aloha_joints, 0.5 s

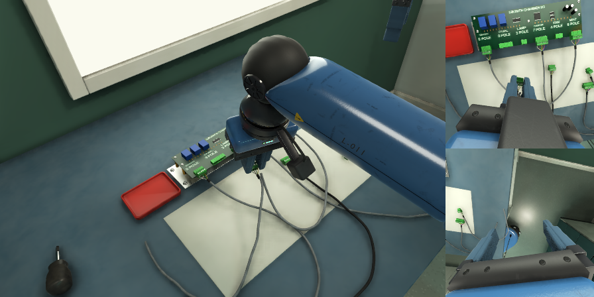R joints -11 39 67 0 -105 160, 644 -104 175, 1 0 -100, 52 -86 0, 94. L joints 19 8 95 9 -86 -27, 537 335 79, 32 -5 -94, -16 -99 -1, 15. Torso joints 765. Camera 206 530 459, 69 -29 -67, -46 -88 -9
[0.327, 0.143, 1.660, 0.150, -1.504, -0.476, 0.15, -0.195, 0.682, 1.163, 0.000, -1.835, 2.792, 1.00, 0.765]

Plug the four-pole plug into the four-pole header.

[0.048, 0.228, 1.536, -0.029, -1.413, 0.081, 0.00, -0.195, 0.682, 1.163, 0.000, -1.834, 2.793, 1.00, 0.765]
